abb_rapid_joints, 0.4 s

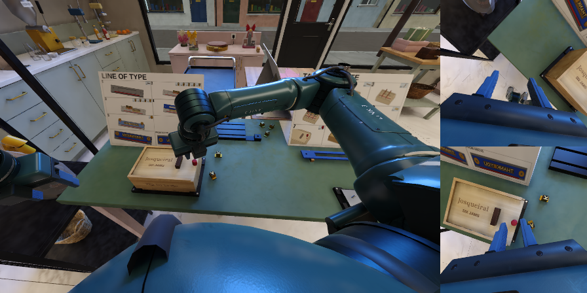R joints 90 28 -88 121 -111 90 86, 415 -46 136, 38 5 -92, 13 -99 0, 28. L joints 68 72 -59 131 -106 95 65, 397 292 149, 31 6 -95, 17 -99 0, 62. Torso joints 403. Base. Head -19 46. Camera 106 -26 472, 66 -23 -72, -32 -95 0
T_ROB_R: MoveAbsJ [90.1,28.2,-88.0,121.4,-111.4,89.8,85.8], vmax, fine, tool0;
T_ROB_R: g_MoveTo 28.4;
T_ROB_L: MoveAbsJ [67.8,71.6,-59.0,131.1,-105.6,94.7,65.1], vmax, fine, tool0;
T_ROB_L: g_MoveTo 61.6;
Set_torso [402.9];
Set_base [0.0,0.0,0.0];
Set_head [-18.9,45.8];

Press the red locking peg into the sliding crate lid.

T_ROB_R: MoveAbsJ [95.8,31.8,-82.8,129.5,-102.4,94.6,89.4], vmax, fine, tool0;
T_ROB_R: g_MoveTo 62.4;
T_ROB_L: MoveAbsJ [67.8,71.6,-59.1,131.1,-105.7,94.6,65.1], vmax, fine, tool0;
